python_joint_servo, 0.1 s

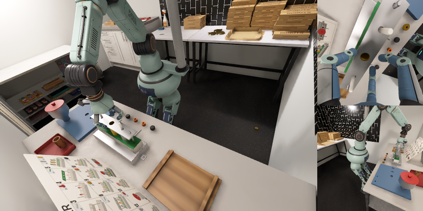R joints -20 26 98 -8 57 -155, 438 150 960, -10 -11 -99, -99 0 10, 51, tips 0 -44 147, 20 20 144, -20 20 144. Torso joints 271. Base. Camera 633 653 1397, -54 -53 -65, -58 79 -17
arm.servo_j([-0.358, 0.448, 1.710, -0.134, 0.990, -2.705])
arm.gripper.move(0.051)
arm.move_thumb(0.000, -0.044, 0.147)
arm.move_index(0.020, 0.020, 0.144)
arm.move_middle(-0.020, 0.020, 0.144)
torso.move(0.271)
base.move(0.000, 0.000, 0.000)

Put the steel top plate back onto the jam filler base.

arm.servo_j([-0.358, 0.448, 1.710, -0.134, 0.990, -2.704])
arm.gripper.move(0.082)
arm.move_thumb(0.000, -0.053, 0.147)
arm.move_index(0.040, 0.026, 0.147)
arm.move_middle(-0.039, 0.026, 0.147)
